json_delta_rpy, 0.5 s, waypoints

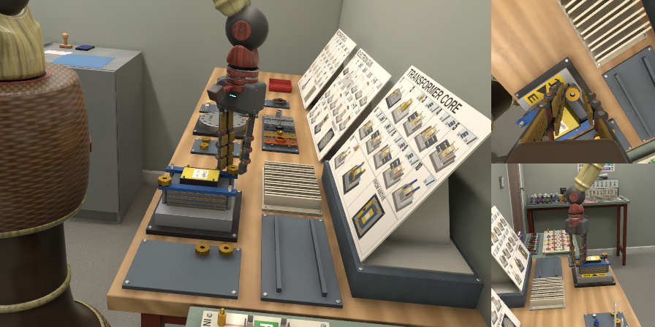R 466 -342 104, -1 0 -100, 55 -83 -1, 32. Base. Camera 113 -1156 498, 39 83 -41, 92 -39 9

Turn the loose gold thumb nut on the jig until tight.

{"arm": {"position": {"x": 0.4, "y": 0.3, "z": -1.8}, "rotation": {"roll": 0.0, "pitch": 0.0, "yaw": 1.8}, "grip": 0.12}, "base": {"forward": 0.3, "left": 0.4, "turn_left": 0.0}}
